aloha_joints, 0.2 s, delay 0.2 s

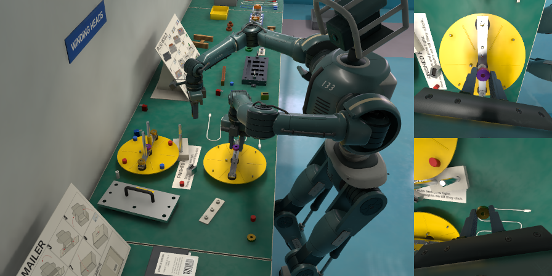R joints 88 54 -99 88 -91 79 -150, 503 -315 123, 0 1 -100, 8 -100 -1, 25. L joints 96 -3 -109 91 -85 70 153, 369 -89 115, 0 0 -100, -88 48 0, 26. Torso joints 423. Base. Camera 626 1189 1135, -9 -79 -60, -99 12 0
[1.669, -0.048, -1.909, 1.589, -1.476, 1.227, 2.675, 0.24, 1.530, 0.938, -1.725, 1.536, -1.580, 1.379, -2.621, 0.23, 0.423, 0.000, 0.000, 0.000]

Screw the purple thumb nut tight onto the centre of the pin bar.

[1.647, -0.033, -1.930, 1.584, -1.497, 1.205, 2.661, 0.00, 1.530, 0.938, -1.724, 1.536, -1.580, 1.380, -2.621, 0.01, 0.423, 0.000, 0.000, 0.000]
